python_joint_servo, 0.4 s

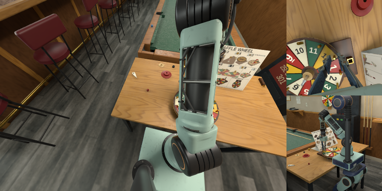R joints -28 39 -50 112 40 48 46, 473 -85 87, 1 0 -100, 100 1 1, 26. Torso joints 339. Base. Camera -14 151 660, 50 12 -86, 24 -97 0
arm.servo_j([-0.492, 0.674, -0.869, 1.958, 0.699, 0.835, 0.800])
arm.gripper.move(0.026)
torso.move(0.339)
base.move(0.000, 0.000, 0.000)

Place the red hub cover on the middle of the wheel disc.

arm.servo_j([-0.546, 0.666, -0.884, 1.862, 0.644, 0.920, 0.873])
arm.gripper.move(0.066)
